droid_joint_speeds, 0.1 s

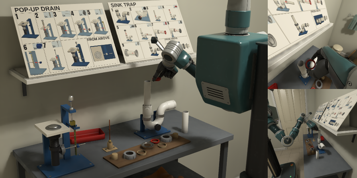R joints 35 23 -31 118 -6 -113 106, 579 -163 304, 55 18 -82, 30 -95 -1, 23, tips 14 20 124, 15 73 125, 6 44 70, -10 41 62, -21 39 56. Torso joints 771. Base. Camera -657 998 757, 74 -61 -29, -64 -77 0

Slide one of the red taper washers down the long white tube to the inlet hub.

[0.24, -0.21, -0.12, -0.49, -0.12, 0.22, -0.01, 0.92, 0.000, 0.000, 0.000, 0.000, 0.000, 0.000, 0.000, 0.000, 0.000, 0.000, 0.000, 0.000, 0.000, 0.000, 0.000, 0.000, 0.000, 0.000, 0.00]
